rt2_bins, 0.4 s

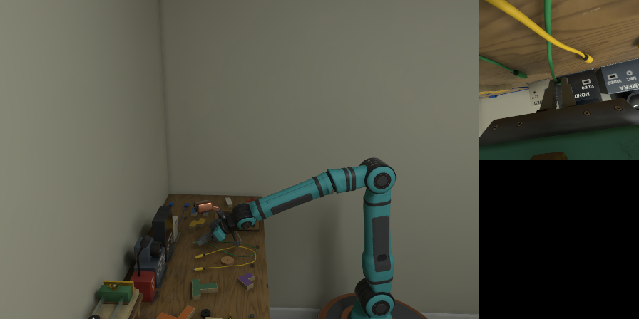R 837 8 924, 80 -10 -60, 12 99 0, 10. Camera 694 1312 1731, -1 -95 -32, -100 1 2

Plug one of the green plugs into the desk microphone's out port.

0 117 86 179 128 128 128 255
